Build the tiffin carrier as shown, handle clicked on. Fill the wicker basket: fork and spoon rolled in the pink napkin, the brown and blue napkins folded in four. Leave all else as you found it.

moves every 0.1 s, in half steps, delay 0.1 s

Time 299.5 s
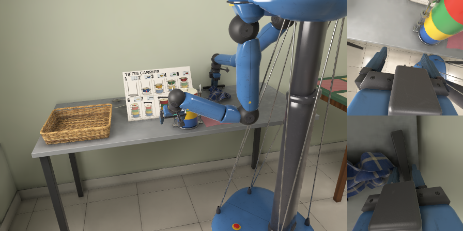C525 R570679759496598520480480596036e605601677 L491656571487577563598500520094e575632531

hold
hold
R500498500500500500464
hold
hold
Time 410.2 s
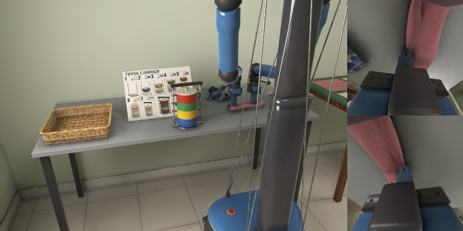C525 R623681675500600500480500598002e656605605 L589681666500600500521500402002e565602593

hold
hold
hold
hold
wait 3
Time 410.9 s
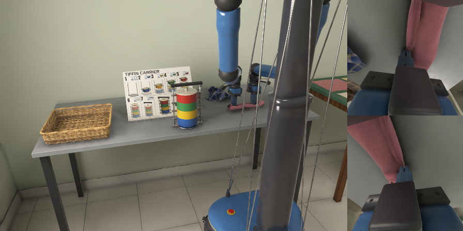C525 R623681675500600500480500598002e656605605 L589681666500600500521500402002e565602593

hold
hold
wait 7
R502504502500500500510 L500506502500500498510
R502502504500500500514 L500502504500500498514
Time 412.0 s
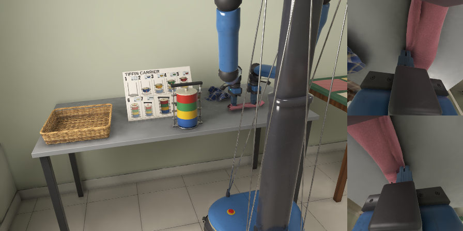C525 R623681675500600500480500598002e656605605 L589681666500600500521500402002e565602593

R499504508 L499504508
R499504512500500500516 L499504512500500500514
R499504514 L497502516
R497504516 L497502516
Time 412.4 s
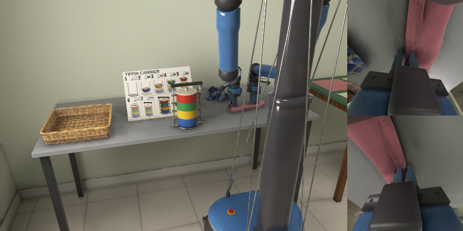C525 R623681677500600500480500598018e656605606 L589681668500600500520500402018e565602594

R496502520 L496500518
R496502520 L496502520
R496502520 L496502522
R494502522 L494502522
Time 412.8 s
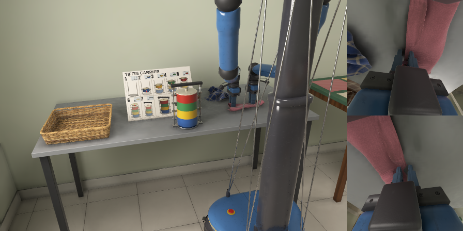C525 R622682680500600500480500598018e654604610 L588681671500600500520500402018e566601598

R494504522 L494502522
R496502522500500500500 L496502520
R496502518 L496502520
R496500518 L496500518
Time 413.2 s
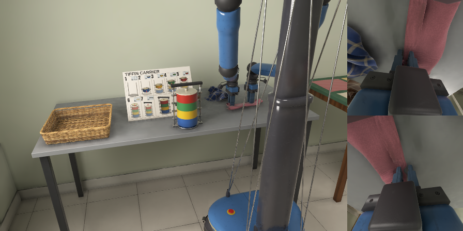C525 R621682685500600500480500598018e652602615 L587682675500600500521500402019e566599603

R497492514 L497490512
R499480506500500500506 L499478506500500500506
R500466496 L500466496
R503456486500500500518 L503458484500500500518
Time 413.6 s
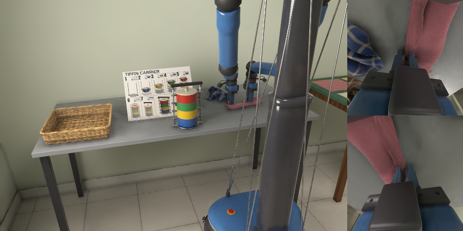C525 R621681688500600500480500598018e651602617 L587680679500600500520500402018e566598605

R504454474 L504454474
R505458470 L505458470
R504474480 L504474480
hold
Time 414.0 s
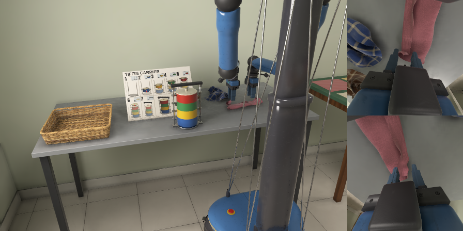C525 R621670683500600500480500598036e654603611 L587670674500600500520500402036e565601598

hold
R500502502
R500500500
hold
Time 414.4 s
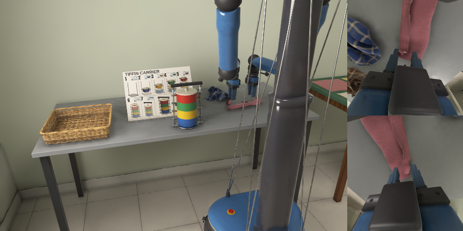C525 R622669683500600500480500598036e654604610 L588669674500600500520500402036e565601597

hold
R500498498
hold
hold
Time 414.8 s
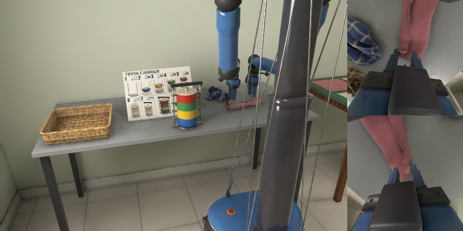C525 R622669682500600500480500598036e654604610 L588669673500600500520500402036e565601597

hold
R514492499500500500504 L500500500500502500500
R530484499 L502500498500502500508
R547476496 L508498497500500500500
